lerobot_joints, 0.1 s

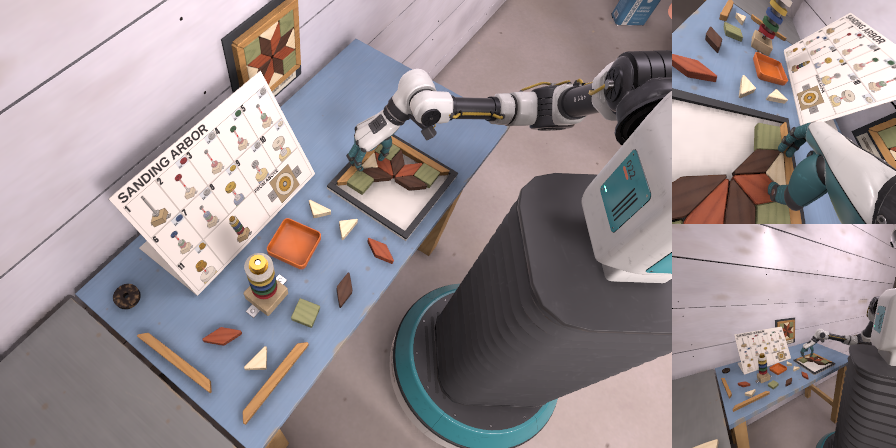R joints -5 35 111 44 -66 -14, 420 -332 41, 0 0 -100, 90 43 0, 46, tips 15 17 124, 24 78 125, 6 78 125, -10 40 65, -21 39 59. Torso joints 390. Base. Camera 514 406 1051, -1 -48 -88, -100 -3 3
{"j1.pos": -4.5, "j2.pos": 35.4, "j3.pos": 110.6, "j4.pos": 44.5, "j5.pos": -65.5, "j6.pos": -14.3, "grip.pos": 48, "thumb_x.pos": 14.8, "thumb_y.pos": 16.8, "thumb_z.pos": 124.1, "index_x.pos": 24.0, "index_y.pos": 77.7, "index_z.pos": 125.0, "middle_x.pos": 6.0, "middle_y.pos": 77.6, "middle_z.pos": 125.1, "ring_x.pos": -9.5, "ring_y.pos": 40.3, "ring_z.pos": 65.2, "little_x.pos": -21.3, "little_y.pos": 39.2, "little_z.pos": 58.7, "t1.pos": 389.9, "forward.pos": 0.0, "left.pos": 0.0, "turn_left.pos": 0.0}

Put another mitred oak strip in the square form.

{"j1.pos": -4.5, "j2.pos": 35.4, "j3.pos": 110.6, "j4.pos": 44.5, "j5.pos": -65.5, "j6.pos": -14.3, "grip.pos": 49, "thumb_x.pos": 14.9, "thumb_y.pos": 16.1, "thumb_z.pos": 124.1, "index_x.pos": 24.0, "index_y.pos": 78.1, "index_z.pos": 125.0, "middle_x.pos": 5.9, "middle_y.pos": 77.9, "middle_z.pos": 125.2, "ring_x.pos": -9.6, "ring_y.pos": 40.6, "ring_z.pos": 65.8, "little_x.pos": -21.1, "little_y.pos": 39.3, "little_z.pos": 58.7, "t1.pos": 389.9, "forward.pos": 0.0, "left.pos": -0.1, "turn_left.pos": 0.0}
